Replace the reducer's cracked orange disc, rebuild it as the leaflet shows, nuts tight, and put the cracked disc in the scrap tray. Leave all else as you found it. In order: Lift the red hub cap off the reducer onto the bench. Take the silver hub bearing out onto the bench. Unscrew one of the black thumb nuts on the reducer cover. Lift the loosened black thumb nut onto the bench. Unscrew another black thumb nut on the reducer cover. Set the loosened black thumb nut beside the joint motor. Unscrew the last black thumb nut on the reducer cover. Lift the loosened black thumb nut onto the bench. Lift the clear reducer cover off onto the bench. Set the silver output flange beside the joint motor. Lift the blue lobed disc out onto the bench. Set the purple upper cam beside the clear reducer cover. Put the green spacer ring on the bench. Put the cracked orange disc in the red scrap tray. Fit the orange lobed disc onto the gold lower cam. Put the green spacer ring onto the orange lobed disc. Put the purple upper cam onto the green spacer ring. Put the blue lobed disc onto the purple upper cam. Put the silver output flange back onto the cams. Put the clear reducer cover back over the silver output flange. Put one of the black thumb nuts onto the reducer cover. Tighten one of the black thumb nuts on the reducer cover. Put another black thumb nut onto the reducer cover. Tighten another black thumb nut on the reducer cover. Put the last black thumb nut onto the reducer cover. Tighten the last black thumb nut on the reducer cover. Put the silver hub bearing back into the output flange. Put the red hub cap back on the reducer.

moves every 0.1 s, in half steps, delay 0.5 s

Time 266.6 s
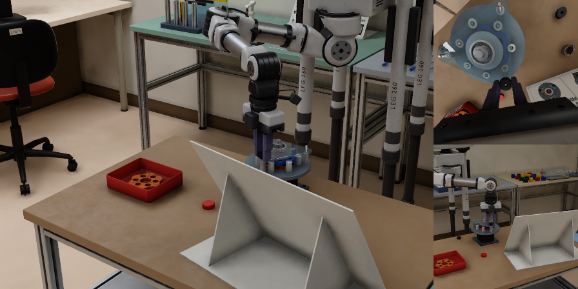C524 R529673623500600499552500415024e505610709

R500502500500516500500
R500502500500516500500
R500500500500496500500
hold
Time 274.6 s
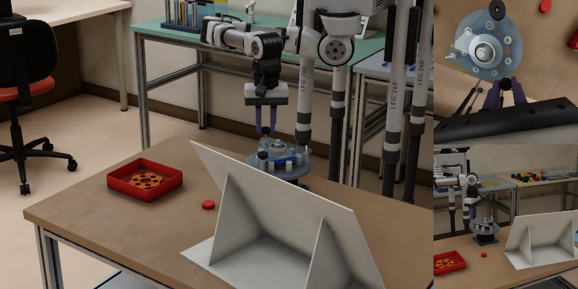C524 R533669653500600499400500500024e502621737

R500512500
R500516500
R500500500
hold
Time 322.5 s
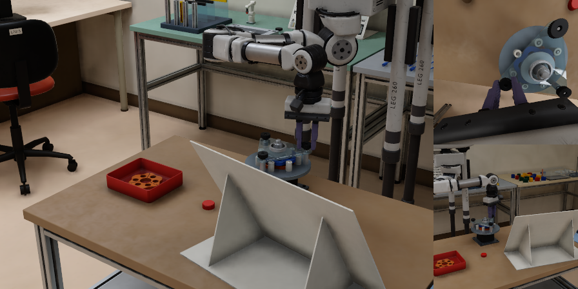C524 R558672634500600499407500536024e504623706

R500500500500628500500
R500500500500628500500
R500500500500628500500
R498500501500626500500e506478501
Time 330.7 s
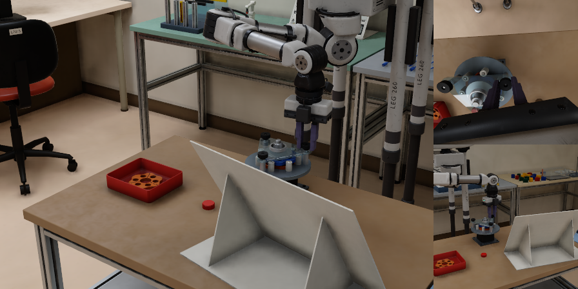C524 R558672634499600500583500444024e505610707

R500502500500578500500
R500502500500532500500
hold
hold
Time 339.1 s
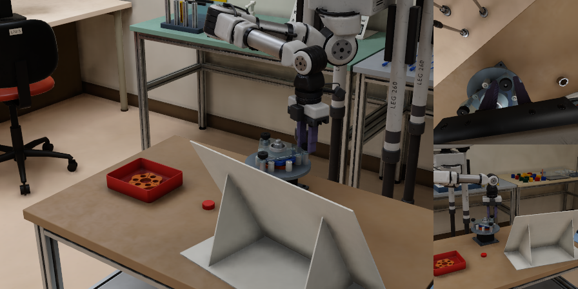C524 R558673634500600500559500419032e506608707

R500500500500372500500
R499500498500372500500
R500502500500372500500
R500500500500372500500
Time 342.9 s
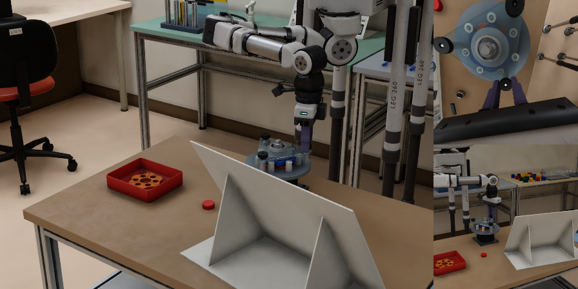C524 R558673634500600499541501591024e505613707

R500502500500586500500
R500502500500560500500e503492498
R500502500500546500500
R500502500500542500500
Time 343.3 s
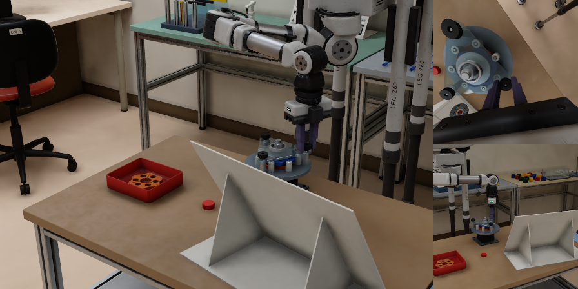C524 R558673634499600499594501534024e505610707

R500502500500542500500
R500502500500542500500
R500502500500532500500
R500502500500522500500
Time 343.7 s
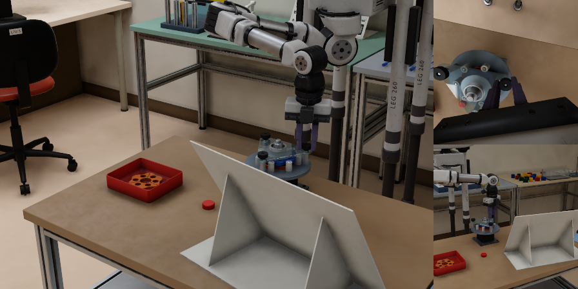C524 R558673634499600499596500474024e506606708

R500502500500518500500
R500502500500516500500
R500500500500498500500
hold
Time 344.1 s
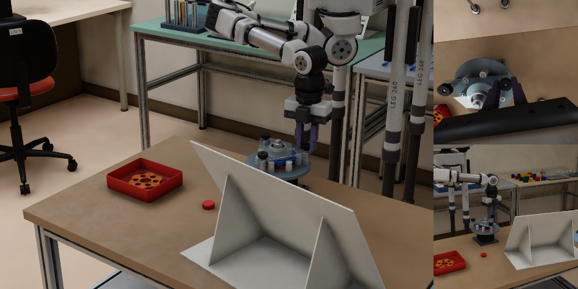C524 R558673634499600499585500447024e507604708

hold
hold
hold
R500500500500498500512
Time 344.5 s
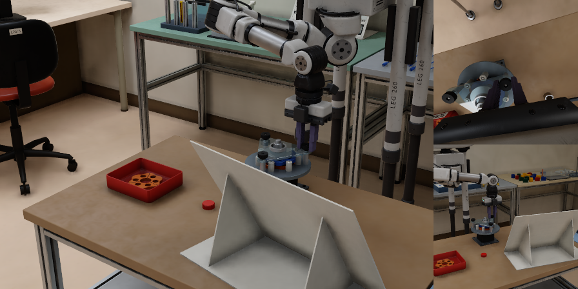C524 R558673634499600499577500437024e507603708

hold
hold
hold
hold
hold
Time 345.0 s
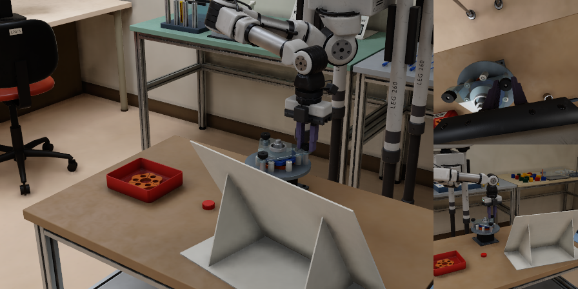C524 R558673634499600499579500439024e507603708

R500476500
R501454497500496500511
R501452487500484500500
R500468476502466499500
R501486456502438499500
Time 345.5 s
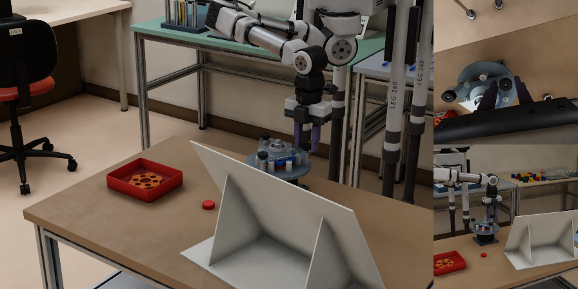C524 R558673634499600499579500439036e507603708

R501500441500414500500
R501516431498398501500
R500528430498392501500
R501538431500388500500
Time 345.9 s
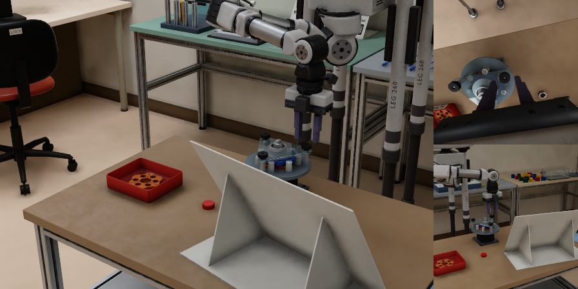C524 R558665633500600499584500445046e508601708

R502542433500388500500
R502546433498388501500
R502546433497388499500
R501544434497386499500
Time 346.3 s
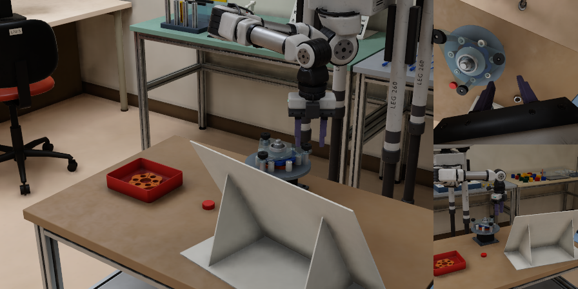C524 R558666621500600499600500503047e509606698

R501544434498386501500
R502544433498388501500
R502546433498388501500
R501546434500388500500
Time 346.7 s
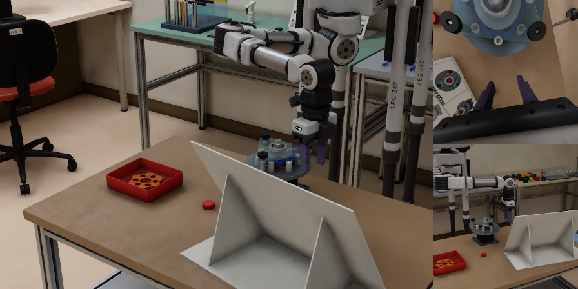C524 R559675607500600500568500573047e512615686

R501544434498390501500
R501538441498400501500
R500532451498416501500
R500528468500444500500
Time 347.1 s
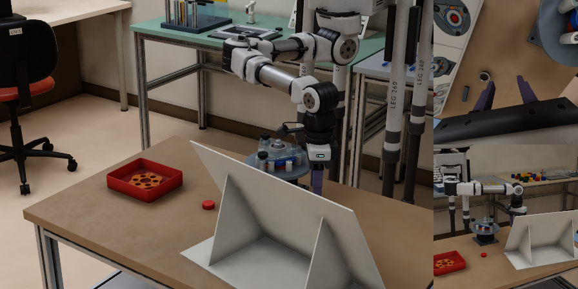C524 R559684594500600500496500600047e518623675

R500526483500468500500
R500516493
hold
hold
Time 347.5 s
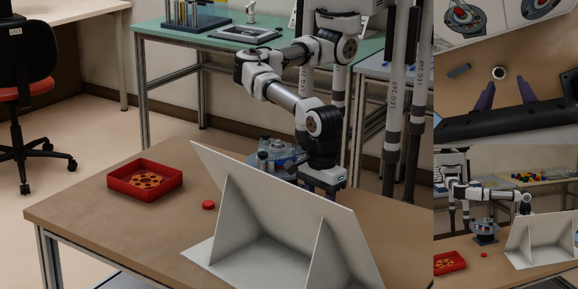C524 R559693581500600500430500572047e525628665

hold
R500512500
R501524502497500499500
R501528502
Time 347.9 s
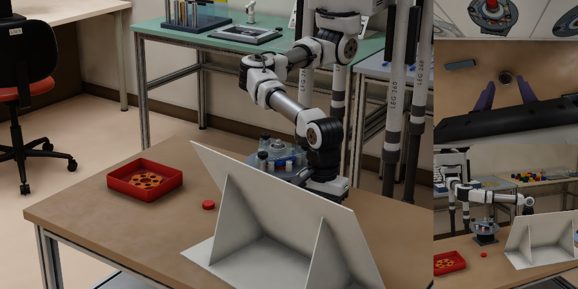C524 R559697578500600500417500556047e529631662

R500520500
R500510500
hold
hold
R500500500500500500460
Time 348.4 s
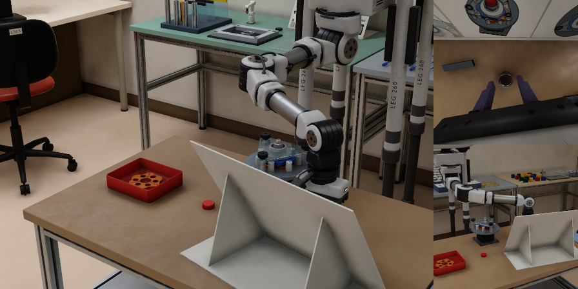C524 R559699578500600499417500556047e528632662

R500500500500500500460
R500500500500500500460
R500500500500500500460
hold
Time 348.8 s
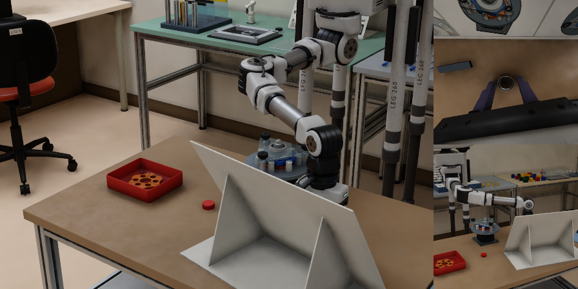C524 R559702578500600499417501556047e528634662

hold
hold
hold
R497480507
R494460516
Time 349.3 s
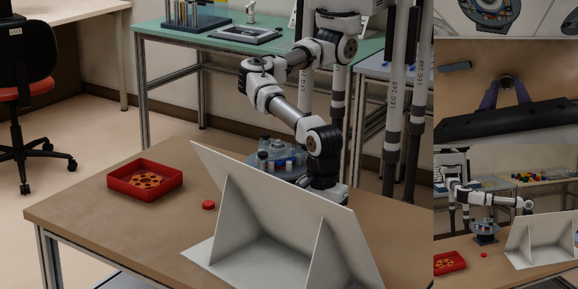C524 R559702578500600499417501556033e528634662

R489446537
R482444556
R475438570502500499500
R474434579
R474430583
R474430583e458472573
R473430581e464472571
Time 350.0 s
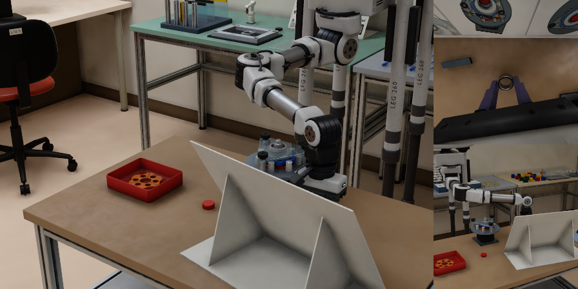C524 R558695581500600498417501556033e525630666

R473432581
R473434581
R473438584
R471454588
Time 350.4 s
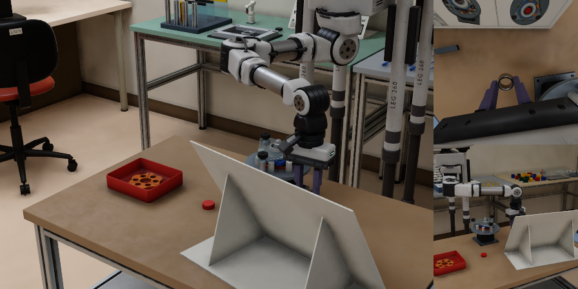C524 R553682597500600498417501556033e515623679

R470470591
R473488584
R477502572
R486516546
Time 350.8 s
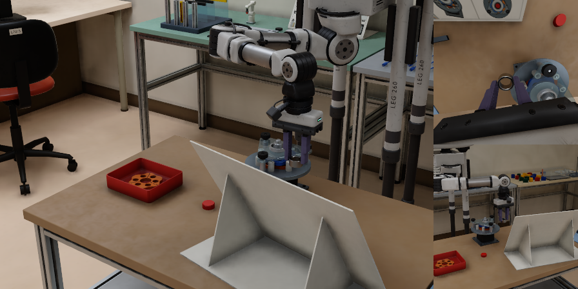C524 R548668613500600498417501556033e508617694

R495524521
R499518506
R500508500
hold
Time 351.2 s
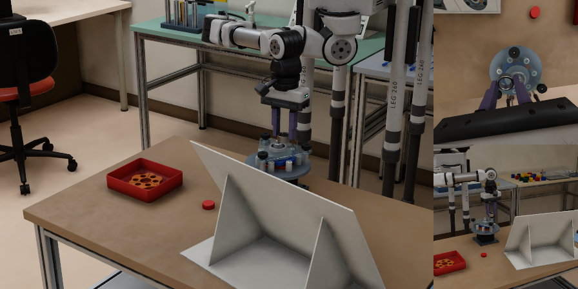C524 R542662631500600498417501556033e504614712

hold
hold
R498502501
R498504501
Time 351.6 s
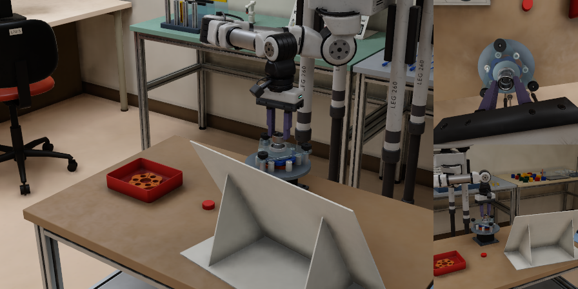C524 R541665637500600499417501556033e502616718

R498508501
R500512500
R500512500
R502512499
R500512500
R500512500
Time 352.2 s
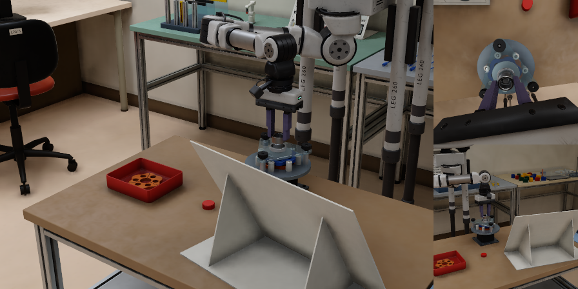C524 R540666637500600499417501556033e502617719

R500512500
R500512500
R500512500
R500512500
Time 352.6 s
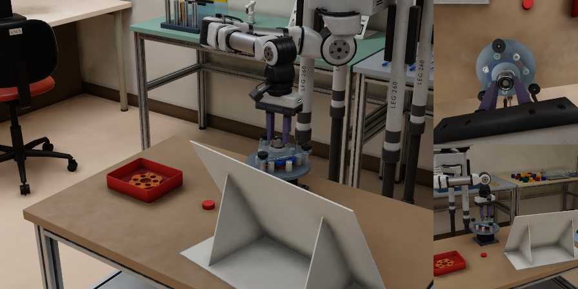C524 R540668637500600499417501556033e502618719

R500500500
hold
hold
hold
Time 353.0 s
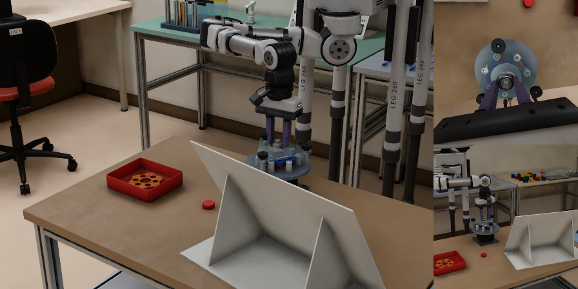C524 R540671637500600499417501556033e502619718

hold
hold
R500500500500500500514
hold
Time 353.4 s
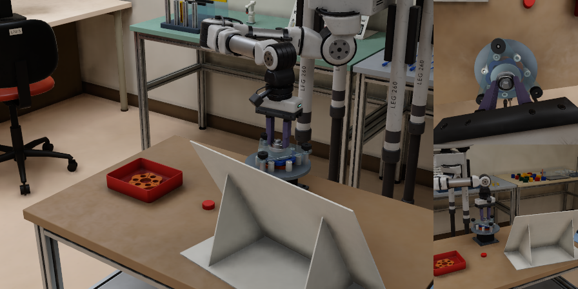C524 R540671637500600499417501556033e502619719

hold
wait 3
R500480500
R496460498
R476460490
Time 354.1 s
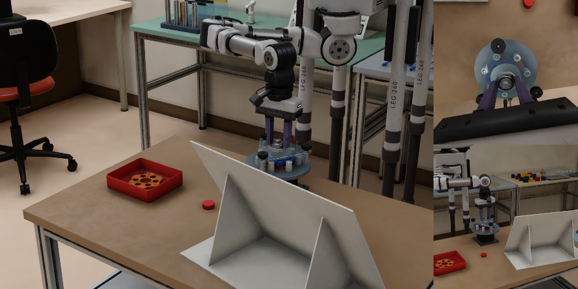C524 R540671637500600499417501556044e502619719

R455478480500500500497
R430494468
R412502461
R405510456
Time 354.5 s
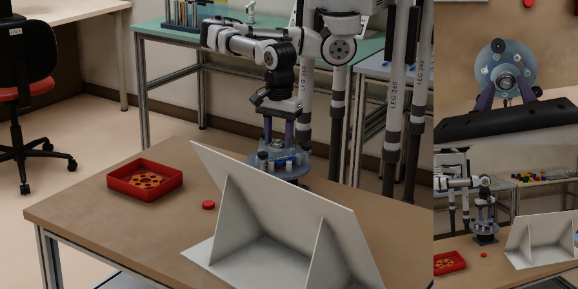C524 R540670637500600499417501556047e502618719

R402516456
R402524456
R405530456
R412546461
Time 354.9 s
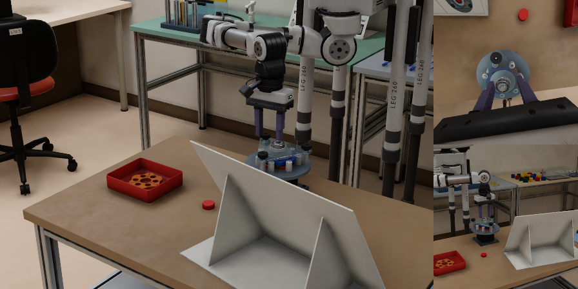C524 R532664633500600499417501556047e502616718

R426562466
R444584475
R464596483
R484598491
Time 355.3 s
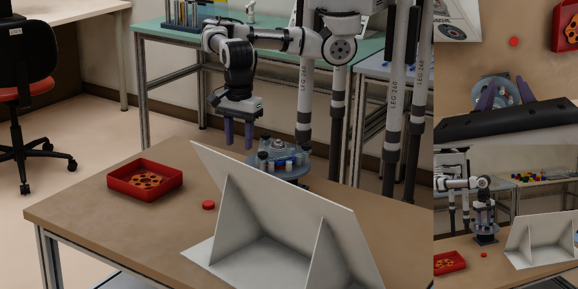C524 R512667625501600499417501556044e503619714

R496588498
R500566500
R500542500
R500520500
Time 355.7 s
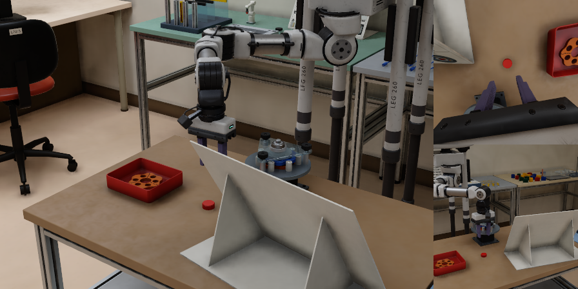C524 R497679618500600500417501556044e503625708

hold
hold
R500500500
R500502500
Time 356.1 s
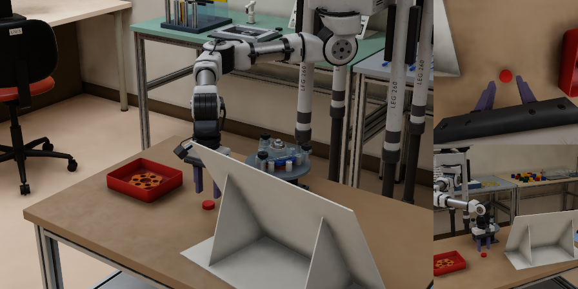C524 R495697617500600500417500556044e503633707

R500512500
R500524500
R500526500
R500520500
R500510500
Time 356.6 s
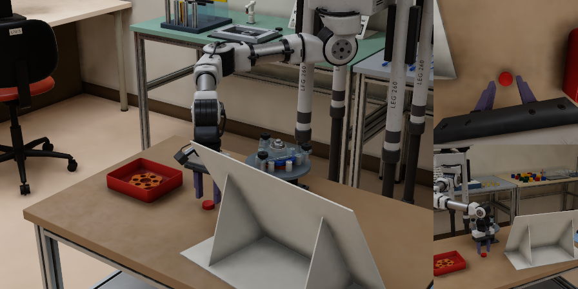C524 R495699617500600499417500556044e503635707

hold
hold
R500500500500500500460
R500500500500500500460
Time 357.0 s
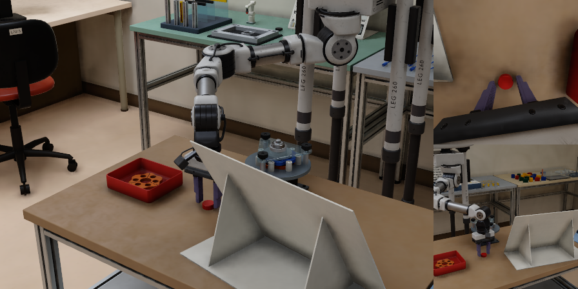C524 R495703617500600499417500556044e503636707

R500500500500500500460
R500500500500500500460
hold
hold
hold
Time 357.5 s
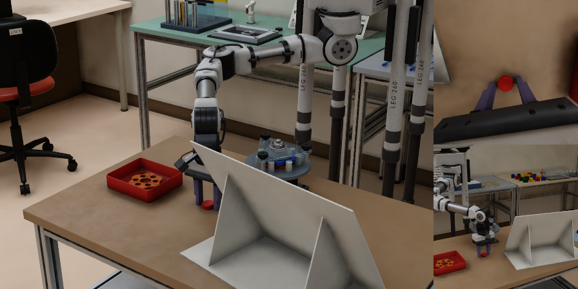C524 R495704617500600499417500556044e503637707

hold
R500474500
R500446500
R500416500
R504400502
R517392508
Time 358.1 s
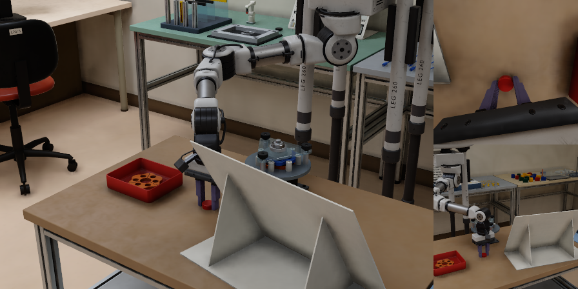C524 R495704617500600499417500556031e504637707

R535396515e499456516
R560412527
R578430536
R592450542
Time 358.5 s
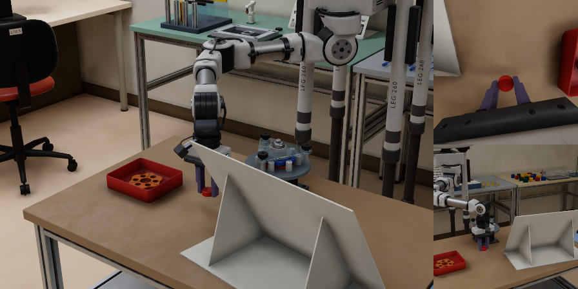C524 R495692617500600499417500556031e503632707

R598462544
R604474545
R604482545
R598490544
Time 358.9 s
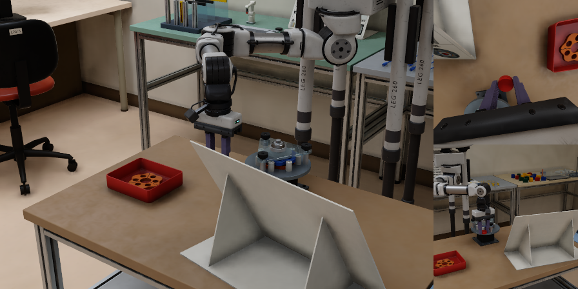C524 R504672621499600499417500556031e503623710

R586498540
R562508527
R537516516
R516514506
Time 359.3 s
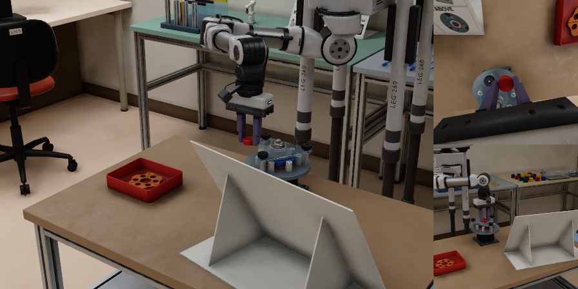C524 R524665630499600498417500556031e502617716

hold
hold
hold
hold
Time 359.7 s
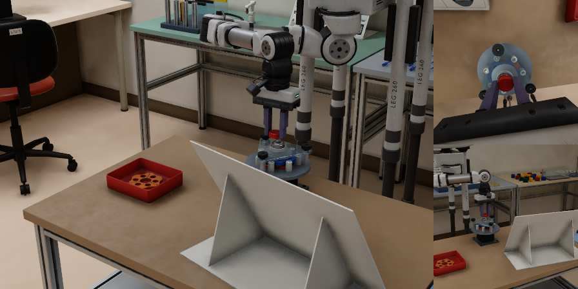C524 R539665636499600499417500556031e502616719

R499502498
R500506500
R500510500
R500512500
R500512500
R500512500
R500512500
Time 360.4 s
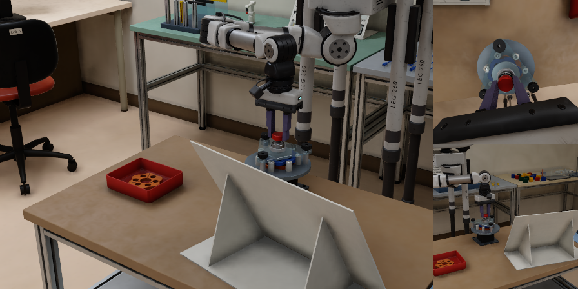C524 R540666637500600499417501556031e502617718

R500514500
R500520500
R500520500
R499502498
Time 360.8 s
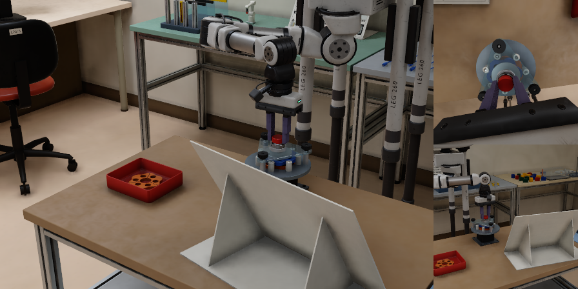C524 R540668637500600499417501556031e502618718

hold
hold
hold
hold
